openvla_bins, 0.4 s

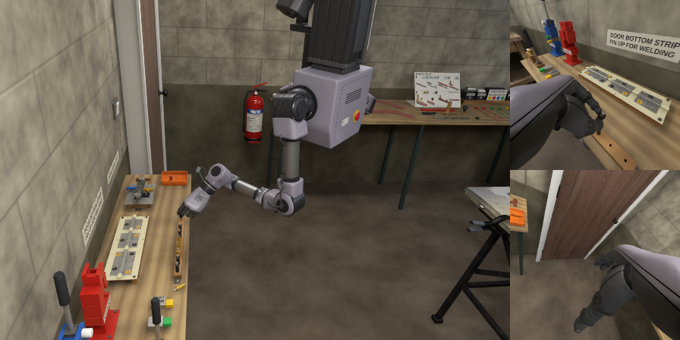R 159 -339 2122, -5 88 47, -78 -33 53, 96, tips 15 -12 123, 26 105 124, 5 106 125, -16 106 122, -40 102 103. L -298 172 1630, -55 61 57, 37 -43 82, 1, tips 14 -34 124, 21 -56 126, 5 -44 68, -12 -41 60, -27 -39 55. Base. Camera 1892, 5 -88 -46

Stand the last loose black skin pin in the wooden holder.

128 128 128 128 128 128 255 128 128 128 128 128 128 128 128 128 128 128 128 128 128 128 120 133 189 169 95 136 0 129 127 127 128 130 127 128 128 128 128 128 127 128 128 127 128 128 128
